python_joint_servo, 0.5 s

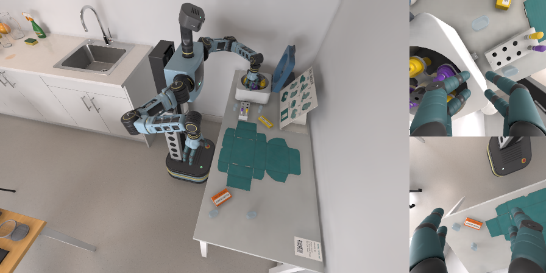R joints 99 128 -81 133 -83 106 115, 218 -471 271, 0 0 -100, 34 94 0, 112, tips 19 -66 131, 19 66 131, -19 66 131, -19 -66 131. L joints 57 60 -60 114 -104 97 -70, 430 249 160, 0 1 -100, -50 -87 -1, 25, tips 19 20 131, 19 -21 131, -19 -20 131, -19 20 131. Torso joints 716. Base. Camera 403 -987 1094, -16 59 -79, 97 25 -1
right.servo_j([1.731, 2.238, -1.409, 2.319, -1.447, 1.846, 2.011])
right.gripper.move(0.112)
right.move_thumb(0.019, -0.066, 0.131)
right.move_index(0.019, 0.066, 0.131)
right.move_middle(-0.019, 0.066, 0.131)
right.move_ring(-0.019, -0.066, 0.131)
left.servo_j([1.004, 1.041, -1.055, 1.993, -1.821, 1.701, -1.226])
left.gripper.move(0.025)
left.move_thumb(0.019, 0.020, 0.131)
left.move_index(0.019, -0.021, 0.131)
left.move_middle(-0.019, -0.020, 0.131)
left.move_ring(-0.019, 0.020, 0.131)
torso.move(0.716)
base.move(0.000, 0.000, 0.000)

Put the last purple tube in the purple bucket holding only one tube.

right.servo_j([1.732, 2.240, -1.408, 2.319, -1.447, 1.846, 2.010])
left.servo_j([0.987, 0.730, -1.185, 2.040, -1.960, 1.734, -0.982])
left.move_index(0.019, -0.021, 0.132)
left.move_ring(-0.019, 0.021, 0.131)
